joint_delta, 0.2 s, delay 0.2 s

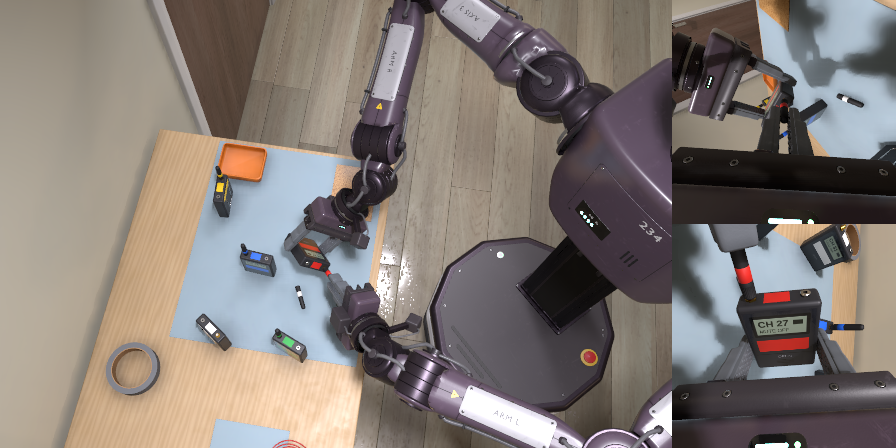R joints 56 88 -85 126 -21 -42 -141, 486 -343 107, 70 -9 -71, 61 -44 66, 65. L joints 75 7 -97 71 -24 23 -53, 487 -242 143, -12 -87 -48, 47 38 -80, 8. Torso joints 720. Camera 686 40 1302, -22 -30 -93, -81 58 0

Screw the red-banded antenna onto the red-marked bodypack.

R500498500499499499503490 L586482351516660520095498 T501
